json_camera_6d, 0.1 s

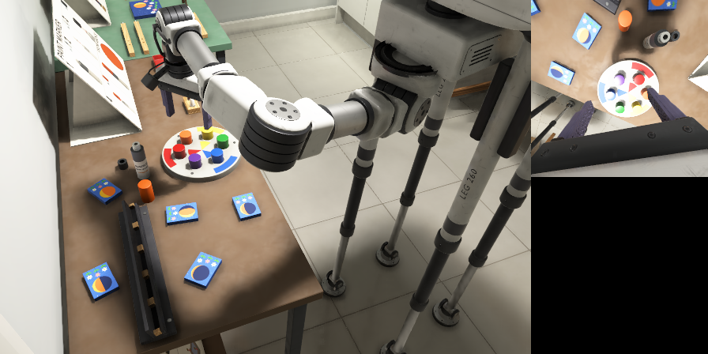R -177 -138 1010, -1 72 70, -89 -33 33, 94. Base. Camera 1534, 1 -72 -70
{"arm": {"position": [-0.177, -0.138, 1.010], "rotation": [-0.464, 0.615, -0.638, -0.886, -0.331, 0.325], "gripper": 0.094}, "base": [0.000, 0.000, 0.000]}

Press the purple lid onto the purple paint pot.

{"arm": {"position": [-0.177, -0.141, 1.006], "rotation": [-0.464, 0.616, -0.637, -0.886, -0.330, 0.327], "gripper": 0.110}, "base": [0.000, 0.000, 0.000]}
